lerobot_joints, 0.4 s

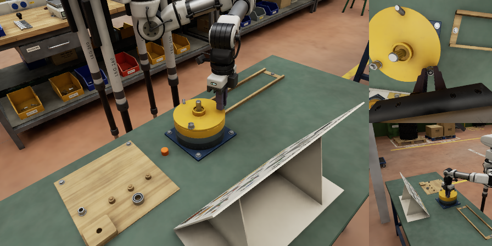R joints -56 104 89 119 77 85 -82, 656 -36 114, -1 0 -100, -32 95 0, 16. Torso joints 649. Base. Camera 1119 -533 591, -63 46 -63, 64 76 -8
{"j1.pos": -55.7, "j2.pos": 104.1, "j3.pos": 88.5, "j4.pos": 119.4, "j5.pos": 76.6, "j6.pos": 84.7, "j7.pos": -81.8, "grip.pos": 15, "t1.pos": 649.5, "forward.pos": 0.0, "left.pos": 0.0, "turn_left.pos": 0.0}

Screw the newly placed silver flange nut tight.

{"j1.pos": -55.6, "j2.pos": 99.6, "j3.pos": 85.9, "j4.pos": 119.5, "j5.pos": 79.2, "j6.pos": 88.6, "j7.pos": -27.1, "grip.pos": 6, "t1.pos": 649.1, "forward.pos": 0.0, "left.pos": 0.0, "turn_left.pos": 0.0}
